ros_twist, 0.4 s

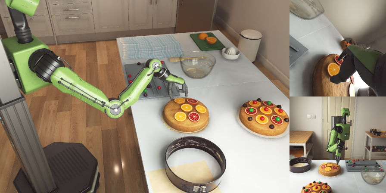R 591 -482 86, -2 -31 -95, 83 -54 16, 41, tips 15 8 125, 15 85 126, 6 43 70, -10 41 62. Base. Camera -259 -1182 907, 52 60 -61, 75 -66 0

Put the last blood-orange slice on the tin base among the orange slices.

twist: {linear: {x: -0.035, y: 0.190, z: 0.001}, angular: {x: 0.21, y: 0.01, z: 0.12}}
gripper: {position: 0.054}
thumb: {thumb_x: 0.000, thumb_y: -0.015, thumb_z: 0.000}
index: {index_x: 0.000, index_y: 0.015, index_z: 0.000}
middle: {middle_x: 0.000, middle_y: 0.000, middle_z: 0.005}
ring: {ring_x: 0.000, ring_y: -0.002, ring_z: 0.007}
cmd_vel: {linear: {x: 0.000, y: 0.000}, angular: {z: 0.000}}
